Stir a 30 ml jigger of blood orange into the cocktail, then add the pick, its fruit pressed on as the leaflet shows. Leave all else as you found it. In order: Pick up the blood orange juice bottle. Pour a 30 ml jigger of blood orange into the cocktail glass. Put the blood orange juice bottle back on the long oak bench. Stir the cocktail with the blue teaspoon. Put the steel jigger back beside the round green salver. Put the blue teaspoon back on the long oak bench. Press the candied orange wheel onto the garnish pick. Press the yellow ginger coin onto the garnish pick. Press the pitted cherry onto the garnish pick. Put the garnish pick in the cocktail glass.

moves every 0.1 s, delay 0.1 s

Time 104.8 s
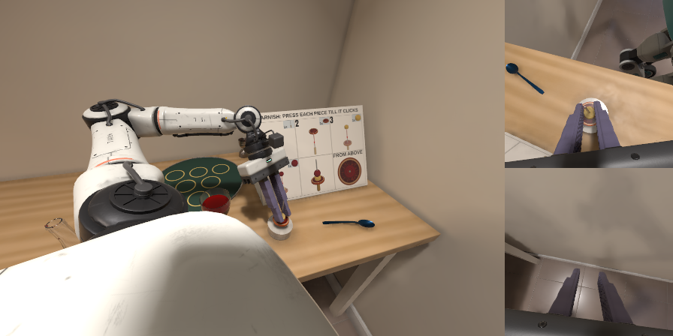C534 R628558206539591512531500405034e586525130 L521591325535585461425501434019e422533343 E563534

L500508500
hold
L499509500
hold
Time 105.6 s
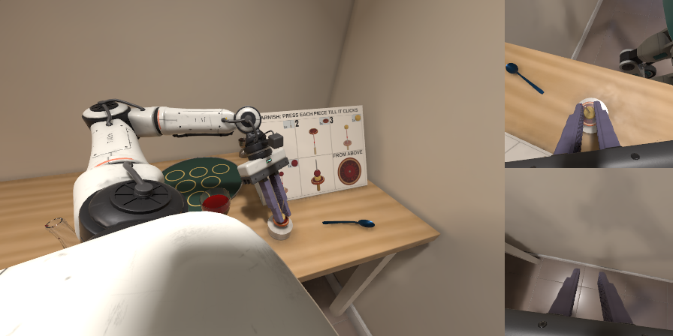C534 R628558206539591512531500405034e586525130 L521590325535585461425500434020e423533343 E563534

hold
hold
hold
L500499500
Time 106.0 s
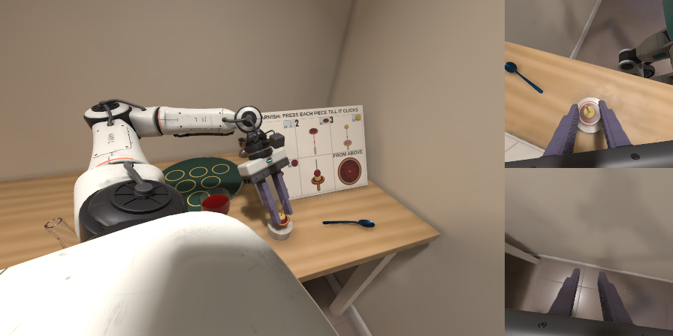C534 R628558206539591512531500405034e586525130 L520591325534586461425500434037e423533343 E563534

L500497500
L497489503
L494478507
L492465511500500499500
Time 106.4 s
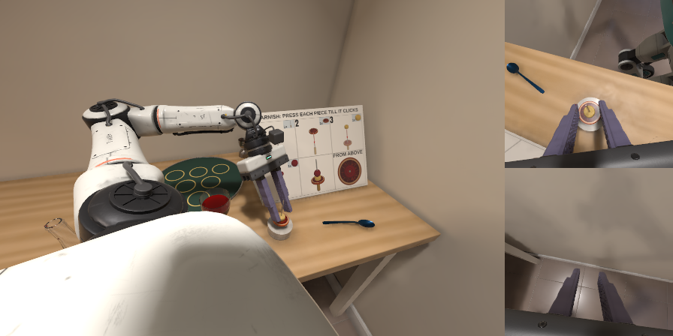C534 R628558206539591512531500405034e586525130 L519586327534586461425500434037e422533342 E563534

L492455513499499499500
L501450510496496497500
L512448505494493494500e508508507
L521448502492491492500
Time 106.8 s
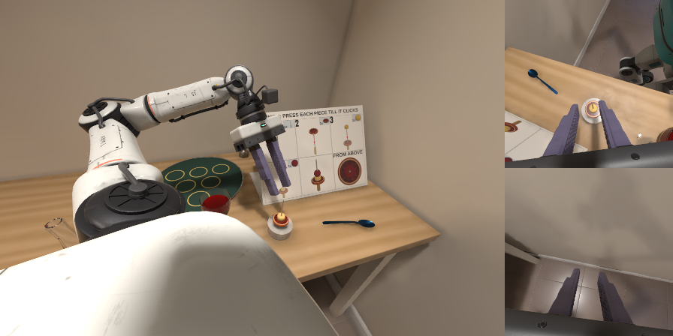C534 R628558206539591512531500405034e586525130 L519565331541582460429501429037e423534343 E563534

L526448502490489490500
L526449507490488490500
L523450514492487491500
L516456527495485493500
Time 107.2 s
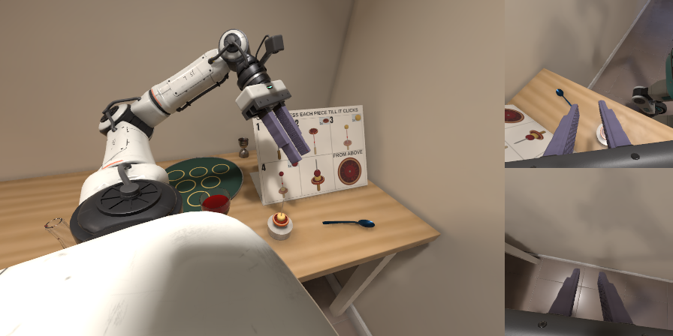C534 R628558206539591512531500405034e586525130 L530542334559570459443500418037e429536347 E563534

L507464540498484495500
L499473548500485497500
L494481552502486499500
L490487555504487501500
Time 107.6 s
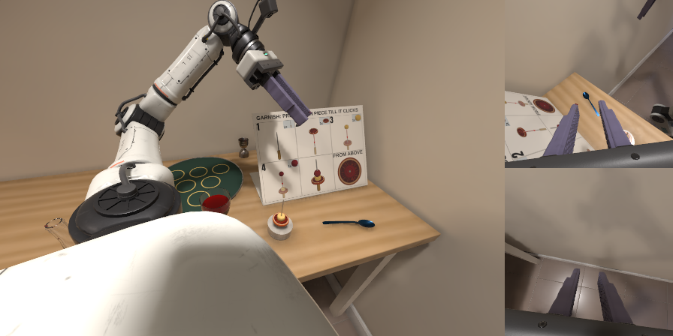C534 R628558206539591512531500405034e586525130 L530529354570566473462501407037e434536350 E563534

L487491556506487502500
L485495556506487503500
L484498556506488504500
L485502556506488505500
